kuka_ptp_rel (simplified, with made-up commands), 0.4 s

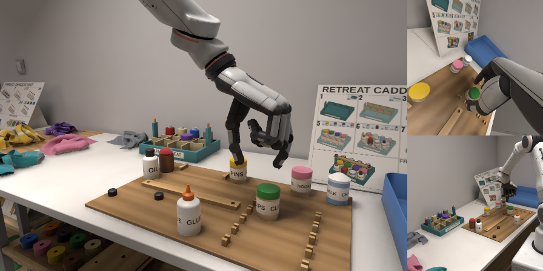R joints 41 27 103 -59 36 71, 507 -476 123, 0 1 -100, 14 -99 -1, 36, tips 21 27 176, 21 107 178, 9 62 105, -14 57 93, -30 56 84. Torso joints 511. Base. Camera -17 -573 298, 89 38 -23, 39 -92 -1

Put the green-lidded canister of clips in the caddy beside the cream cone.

PTP_REL {A1 3.74, A2 0.16, A3 0.29, A4 0.32, A5 -2.79, A6 -1.46}
